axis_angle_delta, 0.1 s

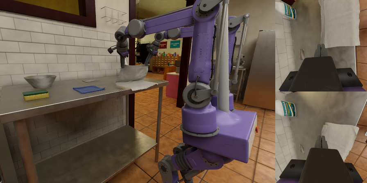R 458 -51 1059, 53 0 -85, -85 0 -53, 2. L 462 194 1046, 49 -38 -78, -85 0 -53, 2. Camera -283 774 1102, 69 -68 -25, -70 -71 2

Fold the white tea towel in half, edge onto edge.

right position: -2.0 0.1 -0.6; rotation: -0.06 -1.00 0.01 2.0; gripper: 0.0
left position: -2.0 0.0 -0.6; rotation: 0.08 -1.00 -0.01 2.0; gripper: 0.0
